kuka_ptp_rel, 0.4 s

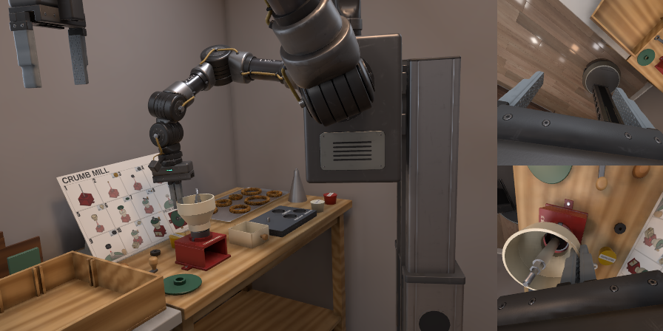R joints 102 20 -122 93 -63 14 -110, 535 -190 173, -7 0 -100, 100 3 -7, 3. L joints -21 147 29 91 -83 51 120, 462 429 546, 0 0 -100, 0 -100 0, 110. Torso joints 818. Base. Camera 57 1052 539, 20 -96 -20, -98 -19 -6

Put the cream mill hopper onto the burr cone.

R: PTP_REL {A1 0.22, A2 0.34, A3 -0.64, A4 2.00, A5 1.17, A6 -1.82, A7 1.47}
R: GRIP(0.0)
L: PTP_REL {A1 0.09, A2 -0.03, A3 0.02, A4 0.10, A5 -0.03, A6 0.00, A7 0.05}
